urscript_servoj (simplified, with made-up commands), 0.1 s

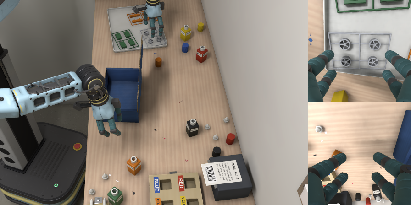R joints 56 38 -75 90 56 -73 -55, 527 -154 961, 20 6 -98, -28 96 0, 41, tips 18 -28 131, 19 29 132, -19 28 131, -19 -28 131. L joints 18 43 -15 67 45 -81 -58, 458 465 879, 0 0 -100, -60 80 0, 79, tips 19 47 131, 19 -48 131, -19 -48 131, -19 48 131. Torso joints 864. Base. Camera 869 -771 1903, -20 61 -77, 95 31 0
right: servoj([0.9781, 0.6552, -1.3156, 1.5625, 0.9818, -1.2710, -0.9519])
right: rq_move(162)
right: set_thumb([0.018, -0.028, 0.131])
right: set_index([0.019, 0.029, 0.132])
right: set_middle([-0.019, 0.028, 0.131])
right: set_ring([-0.019, -0.028, 0.131])
left: servoj([0.3206, 0.7428, -0.2584, 1.1648, 0.7869, -1.4208, -1.0205])
left: rq_move(76)
left: set_thumb([0.019, 0.047, 0.131])
left: set_index([0.019, -0.048, 0.131])
left: set_middle([-0.019, -0.048, 0.131])
left: set_ring([-0.019, 0.048, 0.131])
set_torso([0.864])
set_base([0.000, 0.000, 0.0000])

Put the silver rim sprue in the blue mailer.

right: rq_move(161)
left: servoj([0.3360, 0.7094, -0.2806, 1.0879, 0.7705, -1.3646, -1.0540])
left: rq_move(75)
left: set_index([0.019, -0.047, 0.131])
